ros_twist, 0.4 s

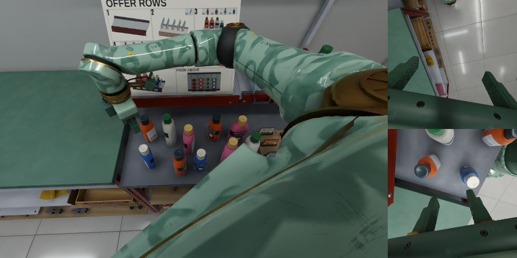R 451 -107 1017, 0 0 -100, -99 13 0, 48. L 326 380 1349, 1 0 -100, -43 90 0, 110. Base. Head -41 56. Camera 92 -45 1454, 42 -36 -83, -66 -75 0

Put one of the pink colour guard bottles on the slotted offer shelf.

right_twist: {linear: {x: 0.000, y: 0.000, z: 0.000}, angular: {x: 0.00, y: 0.00, z: 0.00}}
right_gripper: {position: 0.048}
left_twist: {linear: {x: -0.001, y: -0.001, z: 0.000}, angular: {x: 0.00, y: 0.00, z: 0.00}}
left_gripper: {position: 0.110}
cmd_vel: {linear: {x: -0.112, y: -0.101}, angular: {z: -0.454}}
head: {pan: 0.00, tilt: 0.00}
